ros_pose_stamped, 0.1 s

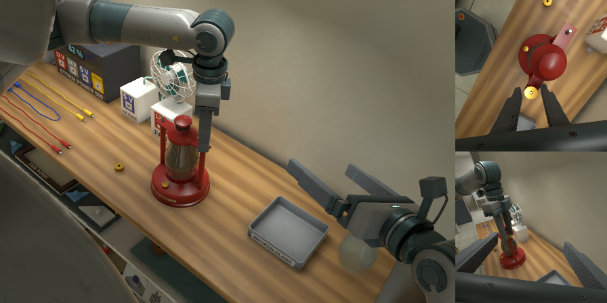R 571 -69 314, 42 87 -24, 82 -48 -30, 128. L 579 217 198, 0 0 -100, 75 66 0, 37. Camera 44 -220 793, 61 42 -67, 64 -76 11
right_pose: {position: {x: 0.5711, y: -0.0687, z: 0.3143}, orientation: {x: -0.725, y: -0.308, z: -0.464, w: 0.405}}
right_gripper: {position: 0.1280}
left_pose: {position: {x: 0.5793, y: 0.2169, z: 0.1980}, orientation: {x: 0.413, y: 0.911, z: -0.001, w: 0.002}}
left_gripper: {position: 0.0373}

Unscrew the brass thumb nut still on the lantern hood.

right_pose: {position: {x: 0.5713, y: -0.0689, z: 0.3141}, orientation: {x: -0.725, y: -0.307, z: -0.465, w: 0.405}}
left_pose: {position: {x: 0.5795, y: 0.2165, z: 0.1952}, orientation: {x: 0.420, y: 0.908, z: 0.000, w: 0.000}}
